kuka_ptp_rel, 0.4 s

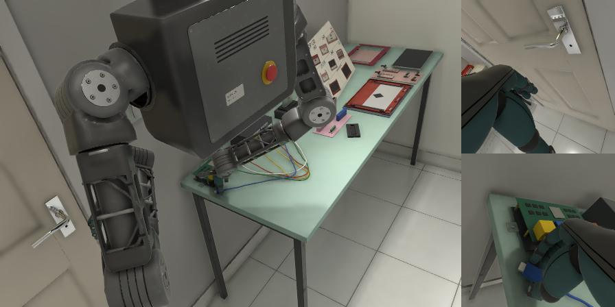R joints -16 22 -37 90 -34 -58 99, 317 -212 18, 4 5 -100, 79 -62 0, 29, tips 15 25 124, 24 68 126, 6 69 125, -10 41 66. L joints -30 21 -31 134 -36 -97 87, 262 216 237, 0 0 -100, -58 -82 1, 96, tips 15 12 123, 21 -106 124, 4 -106 125, -13 -107 122. Torso joints 624. Base. Camera -534 493 949, 60 -56 -58, -74 -65 -14

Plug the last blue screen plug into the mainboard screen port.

R: PTP_REL {A1 0.12, A2 -0.16, A3 -0.01, A4 -0.54, A5 -0.16, A6 0.32, A7 0.20}
R: GRIP(19.0)
R: SET_thumb({thumb_x -0.2, thumb_y 5.1, thumb_z 0.0})
R: SET_index({index_x 0.0, index_y -6.1, index_z 0.0})
R: SET_middle({middle_x 0.0, middle_y -5.1, middle_z 0.0})
